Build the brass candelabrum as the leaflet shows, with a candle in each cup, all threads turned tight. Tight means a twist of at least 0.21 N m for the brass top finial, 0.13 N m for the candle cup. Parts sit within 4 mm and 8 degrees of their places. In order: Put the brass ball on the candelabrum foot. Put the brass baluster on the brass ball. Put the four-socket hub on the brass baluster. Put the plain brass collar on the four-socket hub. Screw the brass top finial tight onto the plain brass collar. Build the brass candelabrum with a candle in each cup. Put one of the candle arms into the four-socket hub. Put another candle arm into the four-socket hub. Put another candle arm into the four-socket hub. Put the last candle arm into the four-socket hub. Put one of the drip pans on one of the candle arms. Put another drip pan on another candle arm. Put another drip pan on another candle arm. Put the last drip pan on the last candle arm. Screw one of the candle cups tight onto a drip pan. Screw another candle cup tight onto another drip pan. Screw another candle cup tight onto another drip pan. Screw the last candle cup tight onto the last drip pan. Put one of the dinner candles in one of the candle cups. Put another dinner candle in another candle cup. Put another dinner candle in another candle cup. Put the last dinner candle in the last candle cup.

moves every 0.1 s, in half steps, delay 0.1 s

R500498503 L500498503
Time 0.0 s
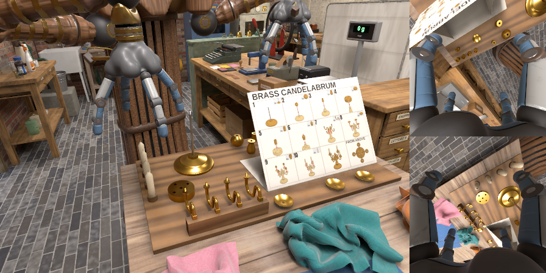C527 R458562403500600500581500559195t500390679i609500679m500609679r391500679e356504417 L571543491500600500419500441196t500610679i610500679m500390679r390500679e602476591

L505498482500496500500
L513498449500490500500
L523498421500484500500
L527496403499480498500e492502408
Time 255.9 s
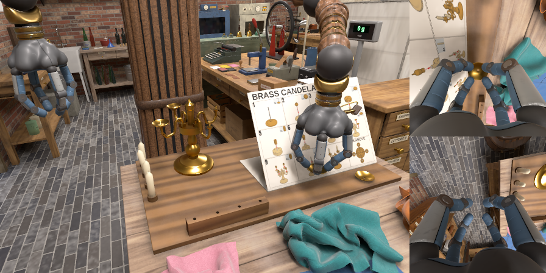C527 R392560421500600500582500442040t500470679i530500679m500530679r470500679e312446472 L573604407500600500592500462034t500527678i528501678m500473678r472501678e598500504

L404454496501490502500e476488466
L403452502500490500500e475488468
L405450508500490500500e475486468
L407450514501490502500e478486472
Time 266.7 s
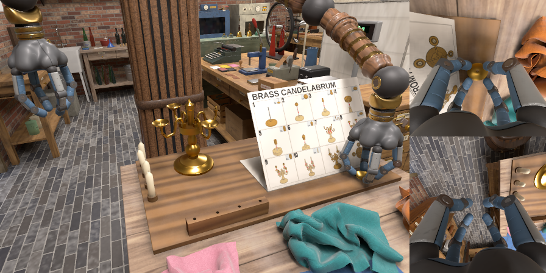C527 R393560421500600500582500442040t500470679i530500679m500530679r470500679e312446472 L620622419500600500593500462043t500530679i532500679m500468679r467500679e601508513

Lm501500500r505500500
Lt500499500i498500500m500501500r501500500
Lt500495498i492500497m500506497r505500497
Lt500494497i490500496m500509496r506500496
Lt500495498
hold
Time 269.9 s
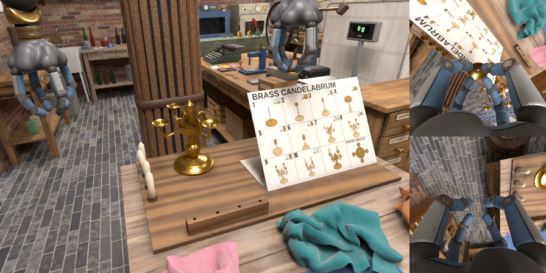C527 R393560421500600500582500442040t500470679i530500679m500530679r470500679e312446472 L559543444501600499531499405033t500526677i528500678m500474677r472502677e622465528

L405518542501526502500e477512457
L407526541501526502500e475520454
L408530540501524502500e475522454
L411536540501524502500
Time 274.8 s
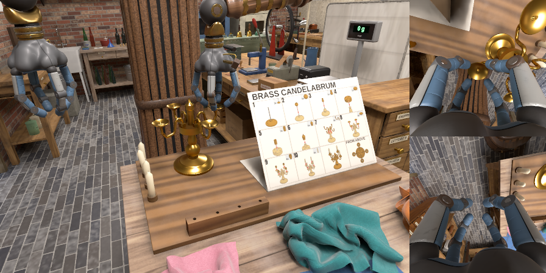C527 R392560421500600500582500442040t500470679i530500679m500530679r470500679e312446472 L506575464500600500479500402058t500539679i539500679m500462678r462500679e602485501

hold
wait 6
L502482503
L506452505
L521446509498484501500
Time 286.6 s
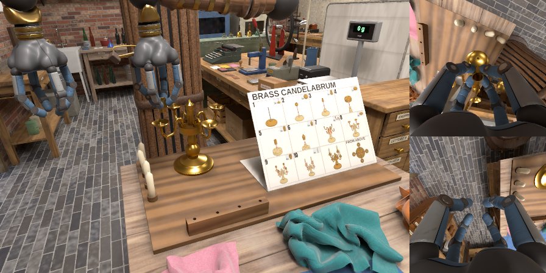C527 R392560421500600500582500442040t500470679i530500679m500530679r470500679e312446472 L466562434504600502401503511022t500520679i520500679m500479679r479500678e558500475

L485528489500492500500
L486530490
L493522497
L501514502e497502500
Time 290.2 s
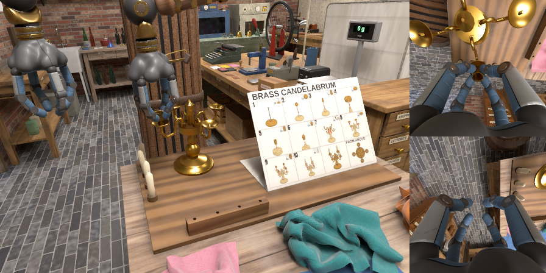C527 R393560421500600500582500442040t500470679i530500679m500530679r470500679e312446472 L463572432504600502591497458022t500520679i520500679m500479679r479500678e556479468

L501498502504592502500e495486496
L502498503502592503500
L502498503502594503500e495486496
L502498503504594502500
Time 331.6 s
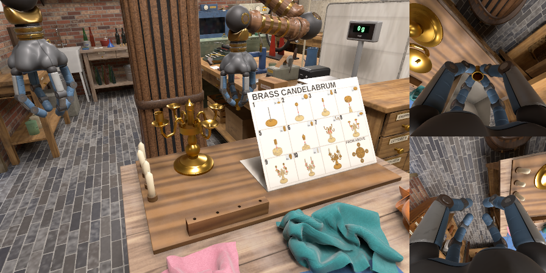C527 R393560421500600500582500442040t500470679i530500679m500530679r470500679e312446471 L526581485502600498462502593022t500521678i521500678m500480679r480500679e608524551

L412454479498464501500e477448362
L412454479498462501500e468438364
L412456479497462502500e459432368
L410458480497464502500e449432375
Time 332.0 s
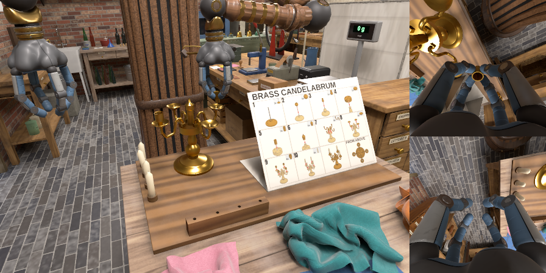C527 R392560421500600500582500442040t500470679i530500679m500530679r470500679e312446472 L506571480503600498438503578022t500521678i521500678m500480679r480500679e602513520

L409462478498464501500e434460392
L406468478497462502500e425466404
L407480479497462502500e419482420
L415486479497466502500e419504440
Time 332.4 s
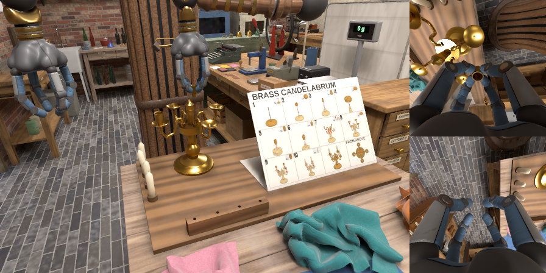C527 R392560421500600500582500442040t500470679i530500679m500530679r470500679e312446472 L485563474504600497419505558022t500521678i521500678m500480679r480500679e588502494

L435492487498476504500m499514493r514501493e438514463
L461496493500484503500
L484500499498492501500
L498500501t500492496i489500495m499512494r512501494
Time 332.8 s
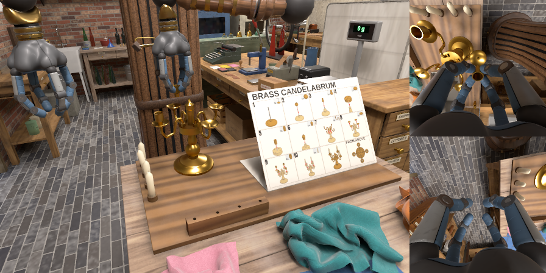C527 R392560421500600500582500442040t500470679i530500679m500530679r470500679e312446471 L472562471503600498410504543022t500521678i521500678m500480679r480500679e573503485

Lt500494497i491500496m499509495r510501495
hold
hold
hold
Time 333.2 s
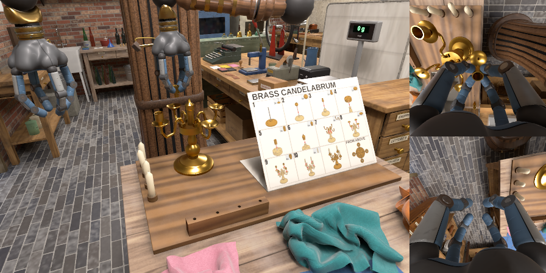C527 R393560421500600500582500442040t500470679i530500679m500530679r470500679e312446471 L472562471503600497410504543022t500521678i521500678m500480679r480501679e573504484

hold
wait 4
L502498503
hold
hold
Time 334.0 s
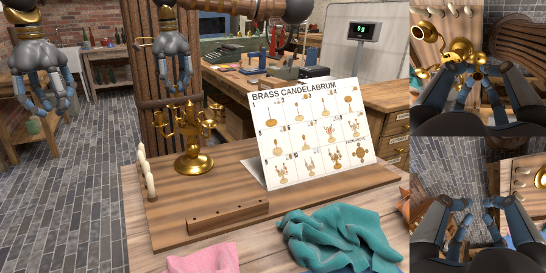C527 R392560421500600500582500442040t500470679i530500679m500530679r470500679e312446472 L473562471503600497410504543022t500521678i521500678m500480678r480501679e573504484

L491512501498492501500
L480526499500486503500
L483528500501490502500t500492496i490501495m500510495r511500494
L493522500t500493496i491501495m500509496r510500495
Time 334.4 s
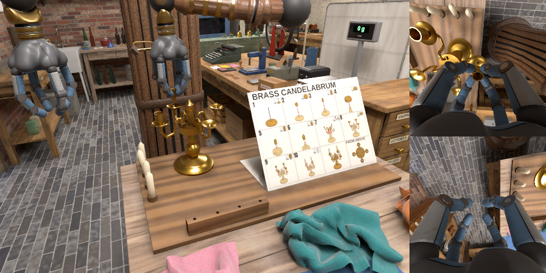C527 R393560421500600500582500442040t500470679i530500679m500530679r470500679e312446472 L470566471502600497407503537022t500521678i521500678m500480678r480501679e571507485

L500516503
L502510503
L504506502
L502506503
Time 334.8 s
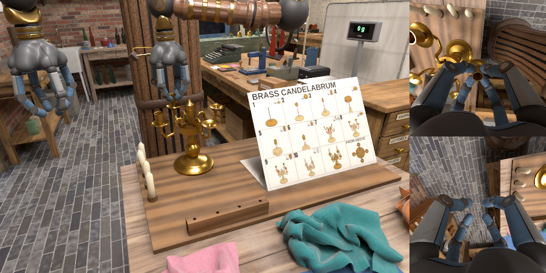C527 R392560421500600500582500442040t500470679i530500679m500530679r470500679e312446471 L469570470502600497407503537022t500521678i521500678m500480679r480500679e570509486

hold
L501500502
hold
hold
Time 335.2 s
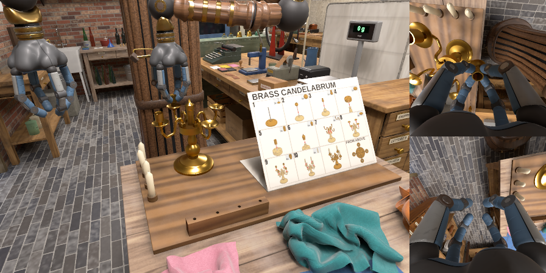C527 R392560421500600500582500442040t500470679i530500679m500530679r470500679e312446472 L469571470502600497407503537022t500521678i521500678m500480679r480500679e570509486

L502500503
L502502503
hold
L500502503500506500500e500488493
L500502503502542499500e503468483
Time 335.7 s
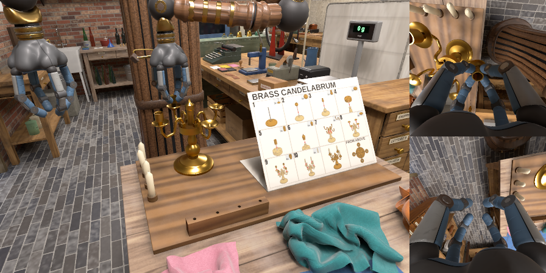C527 R393560421500600500582500442040t500470679i530500679m500530679r470500679e312446472 L469571470502600497407503537022t500521678i521500678m500480679r480500679e570510486

L502500503500582497500
L501498502502600496500t500492496i489501495m500511494r512501494e503444473
L501498502503602498500t500491496i488501494m500512494r513500493e500438473
L501498502503602498500t500490495i487501493m500514493r515500492
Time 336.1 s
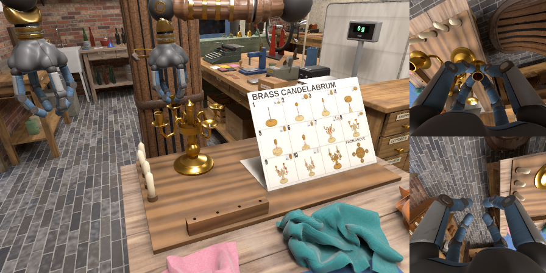C527 R392560421500600500582500442040t500470679i530500679m500530679r470500679e312446471 L469571470503600497437504578022t500521678i521500678m500480679r480500679e571500482

L501498504505602497500e497446478
L501498504505600497500
L501498504503598498500e493446480
L500498503503598498500
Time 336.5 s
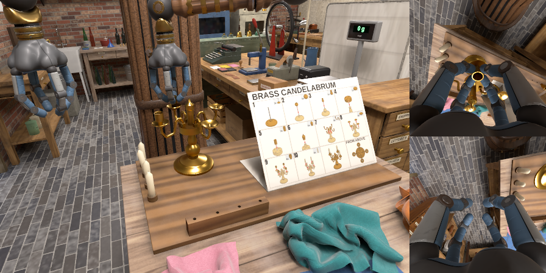C527 R393560421500600500582500442040t500470679i530500679m500530679r470500679e312446471 L469571470503600497510502599022t500521678i521500678m500480679r480500679e570488477

L502498503503598498500
L501498502503598498500e491458487
L501498504502596496500
L501498504502596496500e484452484
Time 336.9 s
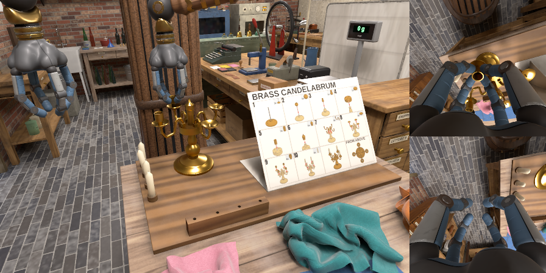C527 R392560421500600500582500442040t500470679i530500679m500530679r470500679e312446472 L469571470503600497575500566022t500521678i521500678m500480679r480500679e568478473

L502498503505596497500
L501498502505598497500
L500500503503598498500e483462490
L502498503503596498500
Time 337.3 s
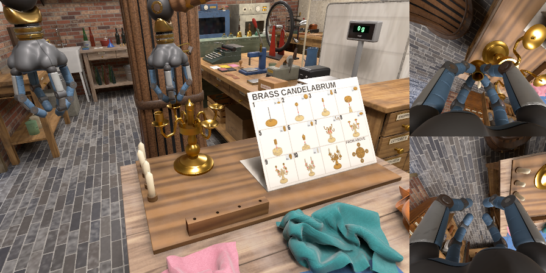C527 R392560421500600500582500442040t500470679i530500679m500530679r470500679e312446472 L469571470504600497600496498022t500521678i521500678m500480679r480500679e565469470

L502498503502596496500e484464491
L502500503502598496500
Re504502495 L501498502503598498500e483462493
L502498503503596498500
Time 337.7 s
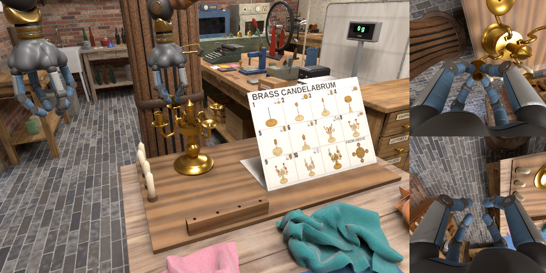C527 R393560421500600500582500442040t500470679i530500679m500530679r470500679e312446471 L469571470504600496572495431022t500521678i521500678m500480679r480500679e562460468

L502498503502596496500e484468494
L502498503502598496500e484464494
L501498502503598498500
L501498502503596498500e483472497
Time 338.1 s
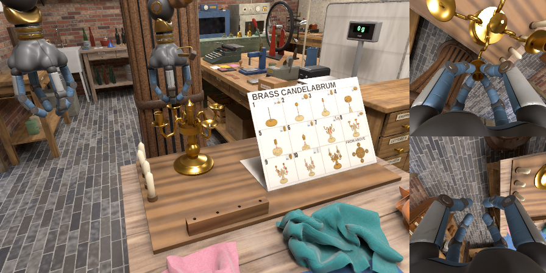C527 R392560421500600500582500442040t500470679i530500679m500530679r470500679e312446471 L469571470503600496506496400022t500521678i521500678m500480679r480500679e558452467

L502500503502596496500
L504498502502598496500e483470497
L504498502503596498500
L502498503503594498500e482472498
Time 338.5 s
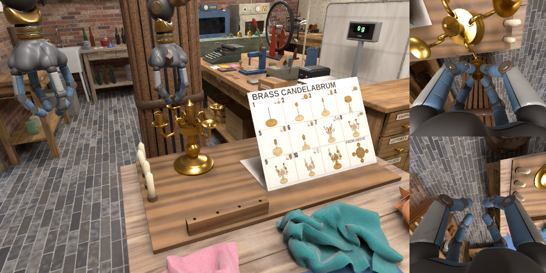C527 R392560421500600500582500442040t500470679i530500679m500530679r470500679e312446471 L469571470503600496437499422022t500521678i521500678m500480679r480500679e555446467

L501498502502580499500i487502494
L501498502500542500500
hold
L502498503500500500500t500491495i489502494m501512494r513500493
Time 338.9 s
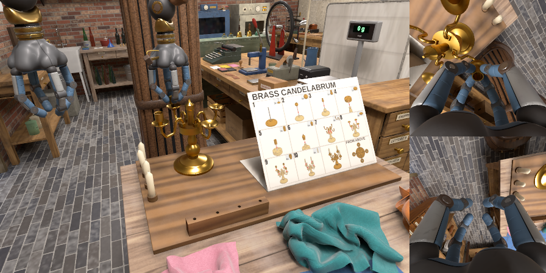C527 R392560421500600500582500442040t500470679i530500679m500530679r470500679e312446471 L469571470502600497406501466022t500521678i521501678m500480679r480500679e553441467

L502500503500500500500t500493497i492502496m501509496r510500495
hold
Lt500496498i495501498m500505498r506500497
Lt500499499i499500499m500501499r501500499
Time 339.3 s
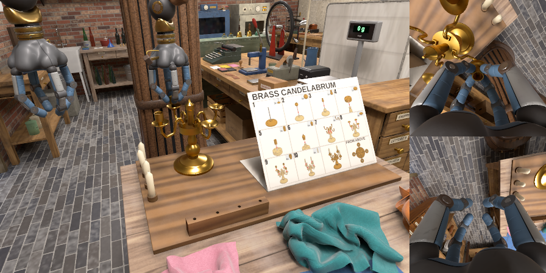C527 R392560421500600500582500442040t500470679i530500679m500530679r470500679e312446471 L469571470502600497406501467022t500522679i521501678m500480679r480500679e553441467

Lt500501500i501500500m500499500r499500500
L501498502500496500500t500501500i501500500m500499500r499500500
L501498502500490500500t500502500i502500500m500498500r499500500
L501500502498482501500t500502500i503500500m500497500r498500500
L502500503498464501500t500502499r498500499
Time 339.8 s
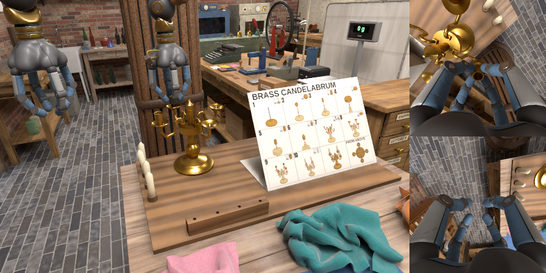C527 R392560421500600500582500442040t500470679i530500679m500530679r470500679e312446471 L469571470502600497407501463026t500524679i523501678m500478679r478500679e553442467

L501498504497434502500i501500500r498500499e507516500
L501498504497412502500t500500499
L501500504498404504500t500499500e516528501
L502500503498404504500t500500501m500498499r499500500
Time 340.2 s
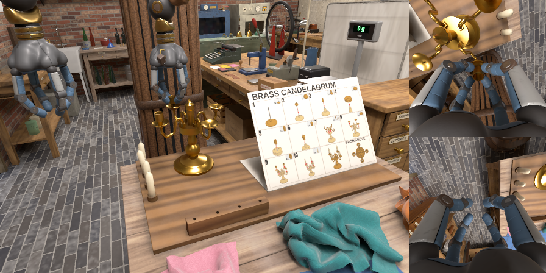C527 R393560421500600500582500442040t500470679i530500679m500530679r470500679e312446471 L469571470503600496433499426030t500525678i525501678m500476679r475500678e555445467

L502500503497404502500i501499501m500498500e516530501
L501498504497404502500t500501501m500498500
L500498503497404502500r499500500e511528502
L501500504497404502500
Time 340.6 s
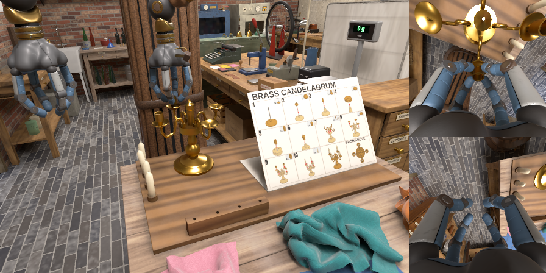C527 R393560421500600500582500442040t500470679i530500679m500530679r470500679e312446471 L469571470503600496500496400032t500526679i526500679m500474679r475500678e559452467

L501498504498404504500
L502498503496404505500e515532504
L501500502495404503500
L501500502497404502500
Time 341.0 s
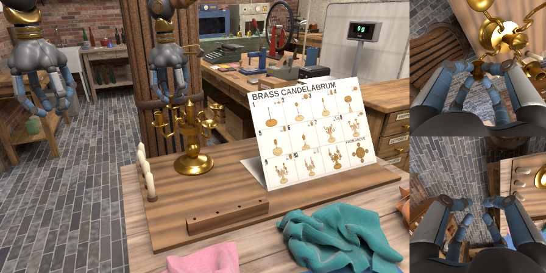C527 R392560421500600500582500442040t500470679i530500679m500530679r470500679e312446471 L469571470503600497567496426033t500526679i526500679m500474679r474500678e562459469

L501500504498404504500e510540508
L501498504498404504500
L502500503497404502500e510538508
L502500503497404502500
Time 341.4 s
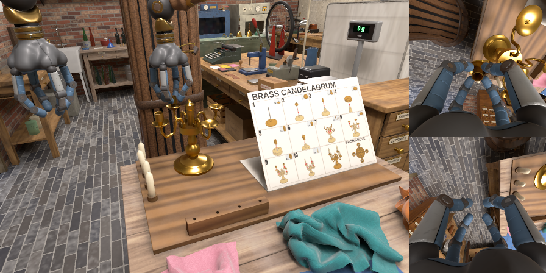C527 R392560421500600500582500442040t500470679i530500679m500530679r470500679e312446471 L469571470503600497600497491033t500526679i526500679m500474679r474500678e566467470

L500498503495404503500e509538509
L500498503495404503500
L502500503498404504500e509544513
L502500503498402504500
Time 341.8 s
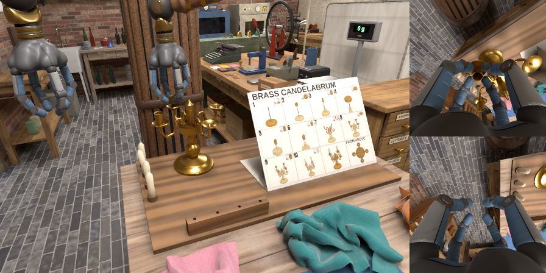C527 R392560421500600500582500442040t500470679i530500679m500530679r470500679e312446471 L469571470503600496580500560033t500526679i526500679m500474679r474500678e568476473

L501500502495402503500
L501500504497400502500e505546514
L501498504497400502500
L502500503495400503500
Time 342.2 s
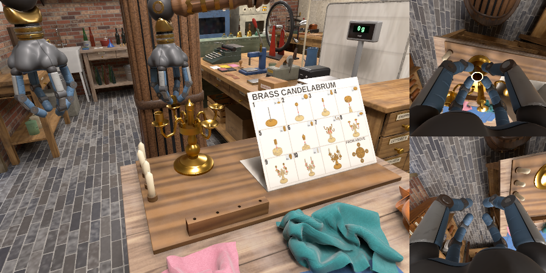C527 R393560421500600500582500442040t500470679i530500679m500530679r470500679e312446471 L469571470503600497517502599033t500526679i526500679m500474679r474500678e570487476

L501500502495398503500e503556522
L501500504498398504500
L501498504495400503500e498552521
L502500503497410502500
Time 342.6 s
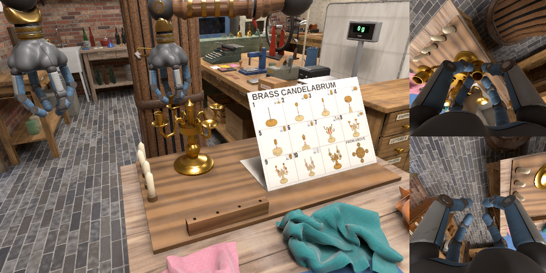C527 R392560421500600500582500442040t500470679i530500679m500530679r470500679e312446471 L469571470503600497443504582033t500526679i526500679m500474679r474500678e571499481

L501500502498446501500
hold
hold
Lt500499500i499500500m500501500
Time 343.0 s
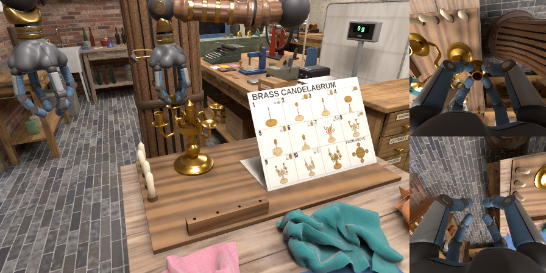C527 R393560421500600500582500442040t500470679i530500679m500530679r470500679e312446471 L469571470503600497414504550033t500526679i526500679m500474679r474500678e570507484

Lt500494500i494500500m500505500r504500501
hold
Lt500494500i494500499m500505500r505500500
Lt500500499i499500499m500506500r506500500
